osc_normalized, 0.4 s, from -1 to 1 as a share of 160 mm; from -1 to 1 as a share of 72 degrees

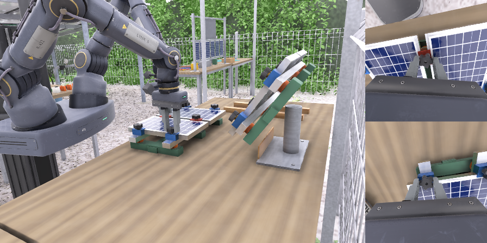R 493 -57 92, 1 0 -100, -94 34 0, 31. L 404 151 92, 1 -1 -100, 50 86 0, 31. Base. Camera 754 -857 362, -26 92 -29, 97 25 -5

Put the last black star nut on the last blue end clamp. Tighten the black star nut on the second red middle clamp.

[-0.005, -0.011, -0.001, 0.003, 0.010, -0.669, 0.98, 0.004, -0.004, 0.000, 0.006, -0.003, -0.689, 1.00, 0.000, 0.000, 0.000]
